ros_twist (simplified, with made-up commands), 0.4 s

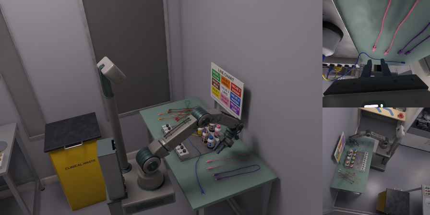R 541 150 93, -67 -9 -74, 23 -97 -9, 25. Base. Camera -50 -1080 1295, 16 83 -53, 97 -24 -9

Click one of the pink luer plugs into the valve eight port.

twist: {linear: {x: 0.002, y: 0.001, z: -0.026}, angular: {x: -0.21, y: 0.10, z: -0.54}}
gripper: {position: 0.025}
cmd_vel: {linear: {x: 0.000, y: 0.000}, angular: {z: 0.000}}
